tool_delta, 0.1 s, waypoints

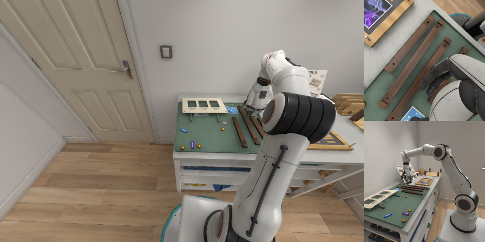R 437 489 627, -1 79 61, 1 61 -79, 60, tips 22 26 176, 34 107 178, 9 107 178, -14 57 93, -31 56 85. Base. Camera 609, 0 71 70, 100 0 0

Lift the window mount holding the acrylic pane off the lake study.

R500500500501499499500t500500500i500500500m500500500r500500499l500500500 B493622500
